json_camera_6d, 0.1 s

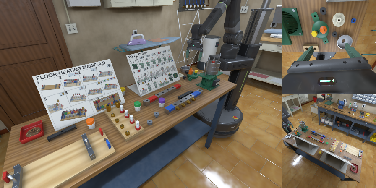R 452 -312 1158, 5 85 52, -64 -37 67, 107. Base. Camera 1297, -4 -85 -52
{"arm": {"position": [0.452, -0.312, 1.158], "rotation": [-0.768, 0.365, -0.526, -0.638, -0.372, 0.674], "gripper": 0.107}, "base": [0.000, 0.000, 0.000]}

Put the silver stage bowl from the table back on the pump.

{"arm": {"position": [0.442, -0.301, 1.209], "rotation": [-0.758, 0.371, -0.536, -0.650, -0.373, 0.662], "gripper": 0.107}, "base": [0.000, 0.000, 0.000]}
